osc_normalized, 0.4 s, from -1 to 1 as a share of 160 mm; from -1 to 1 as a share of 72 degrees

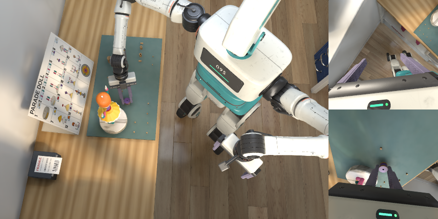R 409 -304 36, 21 34 -92, -85 52 0, 32. L 357 258 403, 0 0 -100, 0 -100 0, 128. Base. Camera 663 206 1436, -24 -23 -94, -73 69 2

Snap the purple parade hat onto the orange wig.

[0.001, 0.000, 0.195, 0.000, 0.000, 0.000, 1.00, 0.000, 0.000, 0.000, 0.000, 0.000, 0.000, -1.00, 0.000, 0.000, 0.000]
